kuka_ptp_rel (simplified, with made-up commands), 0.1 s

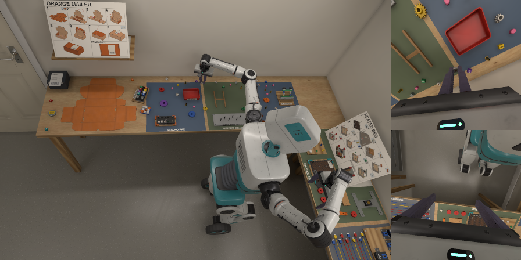R joints -11 136 45 120 -38 86 -128, 303 -217 1064, 0 0 -100, 0 100 0, 128. L joints 103 81 73 77 -82 -95 -89, -183 712 879, 5 14 -99, -93 35 0, 14. Torso joints 274. Base. Camera -496 -582 2394, 13 50 -86, 99 -8 10

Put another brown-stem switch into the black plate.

L: PTP_REL {A1 -0.11, A2 1.04, A3 -0.15, A4 3.15, A5 -0.29, A6 0.44, A7 3.34}
L: GRIP(0.3)
